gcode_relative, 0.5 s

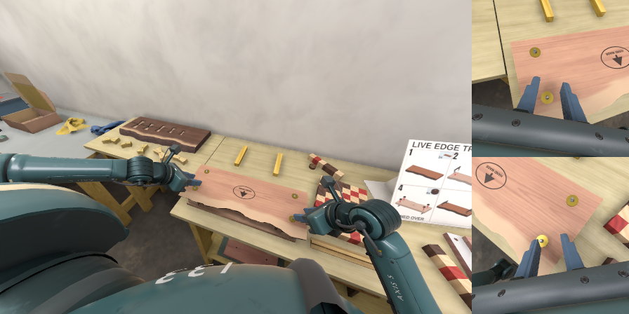R 420 -69 115, 36 42 -83, 76 -65 0, 33. L 410 322 120, 62 -26 -74, -40 -92 -1, 34. Base. Camera 107 32 576, 70 28 -66, 38 -93 0

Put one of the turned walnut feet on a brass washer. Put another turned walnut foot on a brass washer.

T1 G91 G1 X20.8 Y-102.6 Z39.0 A1.8 B-1.7 C-6.3 S55.7
T2 G91 G1 X51.0 Y-20.9 Z45.8 A0.8 B2.0 C-9.1 S54.8
